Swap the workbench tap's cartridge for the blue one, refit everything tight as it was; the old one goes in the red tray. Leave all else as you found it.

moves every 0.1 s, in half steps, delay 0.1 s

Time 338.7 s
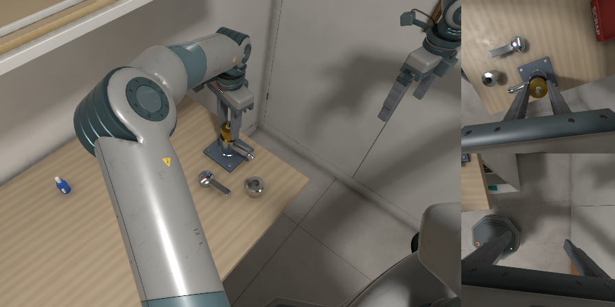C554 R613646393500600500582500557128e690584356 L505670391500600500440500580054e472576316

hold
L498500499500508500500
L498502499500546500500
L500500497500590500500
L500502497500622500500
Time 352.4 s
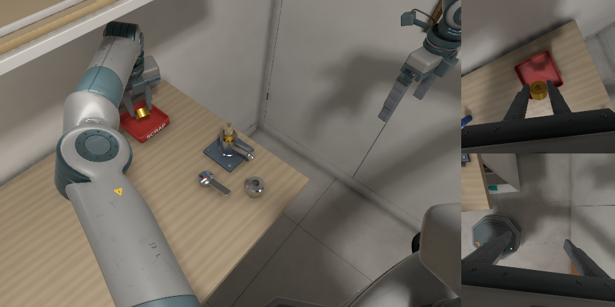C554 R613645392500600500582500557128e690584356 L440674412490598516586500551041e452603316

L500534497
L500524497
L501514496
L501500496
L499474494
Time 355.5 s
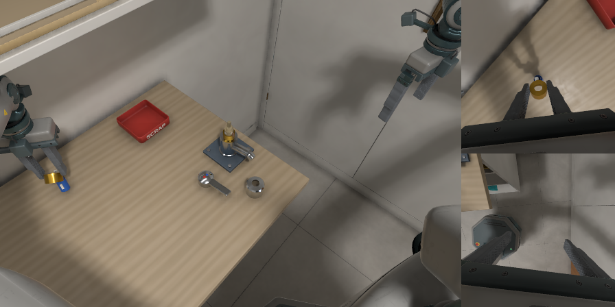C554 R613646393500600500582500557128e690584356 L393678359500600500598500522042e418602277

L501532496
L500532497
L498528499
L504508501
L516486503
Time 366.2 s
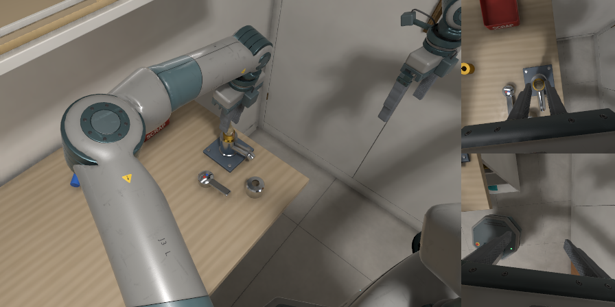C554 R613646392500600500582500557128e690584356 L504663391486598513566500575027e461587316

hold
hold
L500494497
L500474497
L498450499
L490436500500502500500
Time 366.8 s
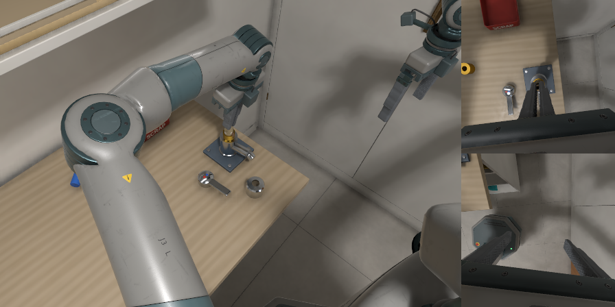C554 R613646392500600500582500557128e690584356 L504661391486598513566500575007e461586316

L480438502
L456462510500504500500
L431490518500508500500
L407518525500512500500
L395536527502514501500
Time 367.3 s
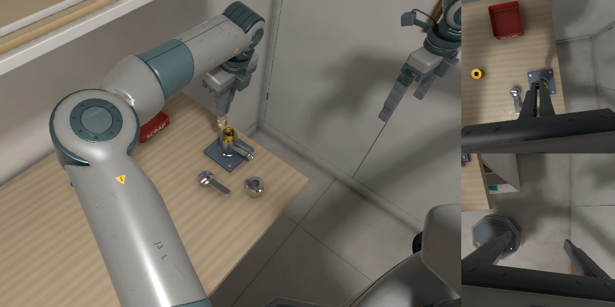C554 R613646392500600500582500557128e690584356 L496653394486598513569500573007e457585313

L389542531502516501500
L388540532502518501500
L387532534502518501500
L386522535502518501500
L384516537502518501500
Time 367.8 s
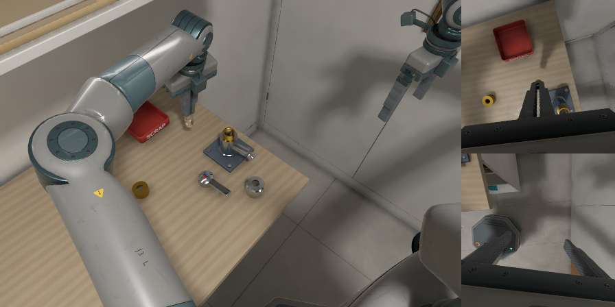C554 R613646392500600500582500557128e690584356 L471662401488598514577500563007e449594311

L383512538502518501500
L383514538502516501500
L387520537502512501500
L409526529502510501500
L435530519
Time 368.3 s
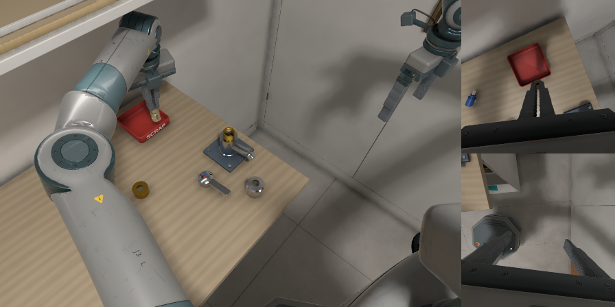C554 R613646392500600500582500557128e690584356 L446666410490598516584500554007e450603314

L464522509502504501500
L485510503
hold
hold
hold
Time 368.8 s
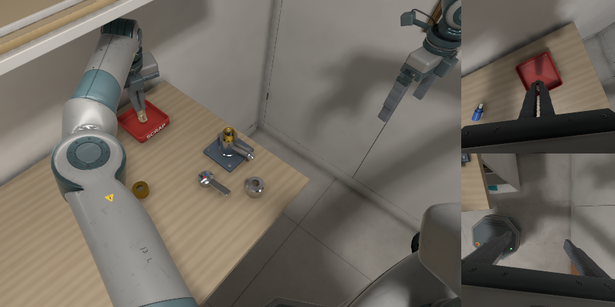C554 R613646392500600500582500557128e690584356 L440669412490598516586500552007e451606316

hold
hold
L503498497
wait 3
L501516496
L501536496
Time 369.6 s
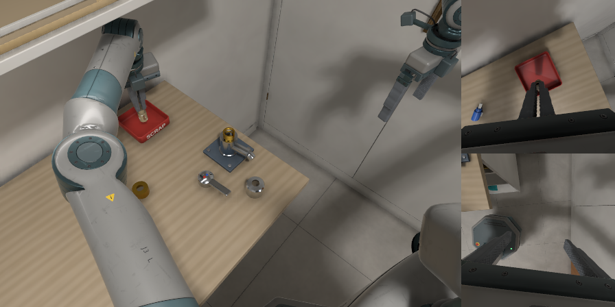C554 R613645392500600500582500557128e690584356 L440670412490598516586500552007e451606316

L499546494
L498544496
L500534497
L500526497500500500518
hold
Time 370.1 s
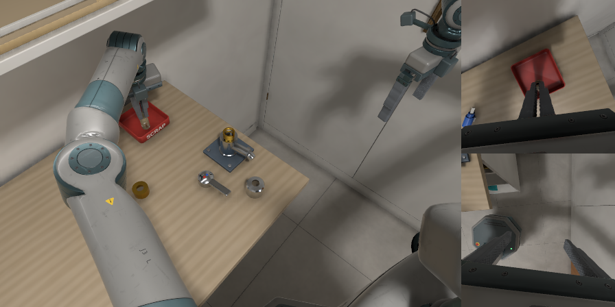C554 R613645392500600500582500557128e690584356 L440679412490598516586500552013e450611316

hold
hold
L501494496
L499472494500502500500
L496450489497506497526
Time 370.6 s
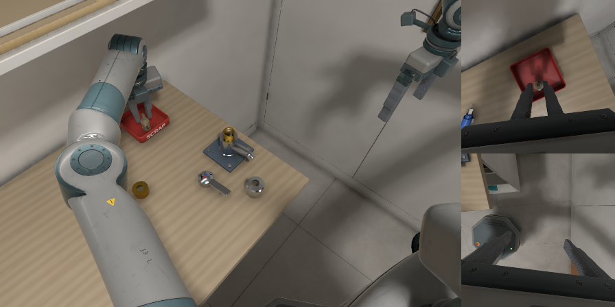C554 R613646392500600500582500557128e690584356 L440679412490598516586500551025e450611316

L482442472491514495500
L465454448484522492500
L440474422479526491500
L422494402479528491500
L411510391479530491500
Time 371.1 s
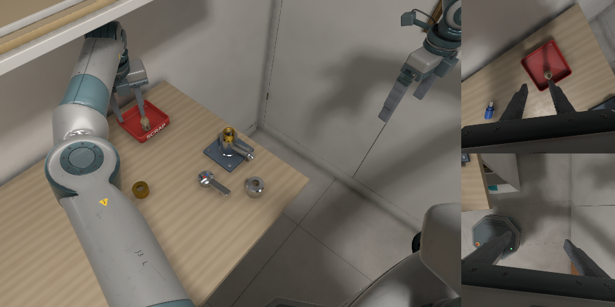C554 R613646392500600500582500557128e690584356 L431671401497600506593500538051e446607312

L409518387478530492500
L411522388475530492500
L411524391475530495500
L410528392475530495500
L413534395476530498500
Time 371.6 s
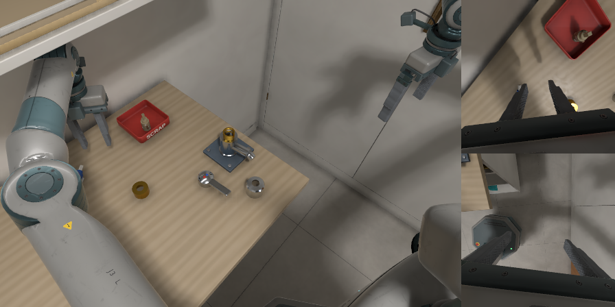C554 R613646392500600500582500557128e690584356 L411676377502599489599500515051e435610303

L429542413476528498500
L448544434477528499500
L474530463484520500500
L490514481492510501500
hold
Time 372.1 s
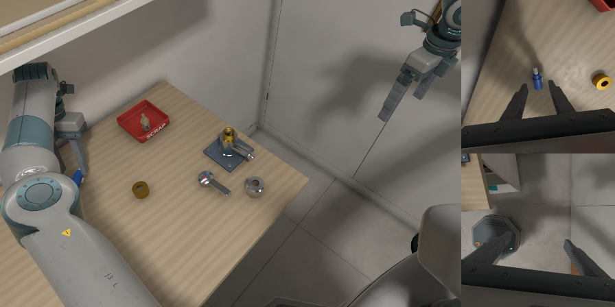C554 R613646393500600500582500557128e690584356 L401684365500597475600500498051e434616303

L499498494
hold
L503502497
L503518497500498500500
L502536494
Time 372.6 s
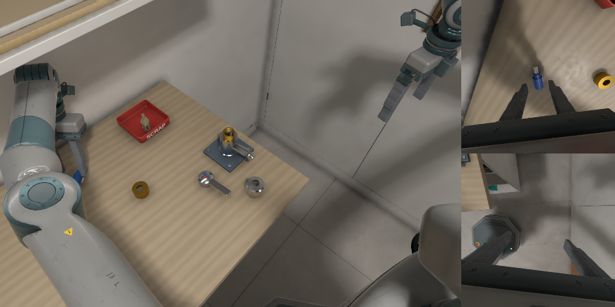C554 R613646392500600500582500557128e690584356 L401685365499597474600500498051e434616303

L501544493500498500500
L501540493
L501524496
hold
hold
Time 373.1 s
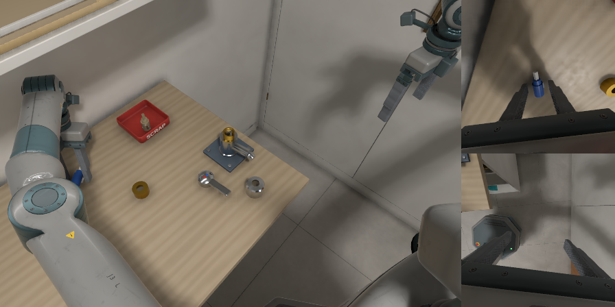C554 R613645392500600500582500557128e690584356 L401692364500597474600500499051e434620303

L501498496500500500460
L501500496500500500460
L501500496500500500460
L501502496500500500490
L500498497500500500490
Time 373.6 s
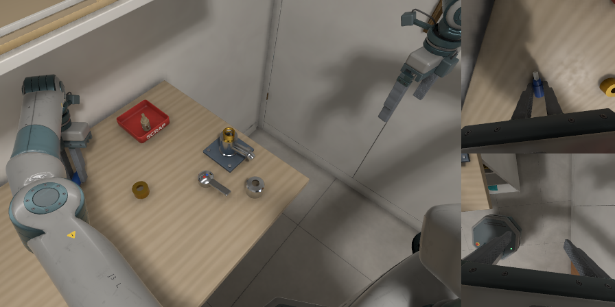C554 R613646392500600500582500557128e690584356 L401692364500597474600500499023e434620303

L500482497500500500490
L501466496503500500500
L502460494513502500500
L504468493524506499500e438462428
L506478489533510498500
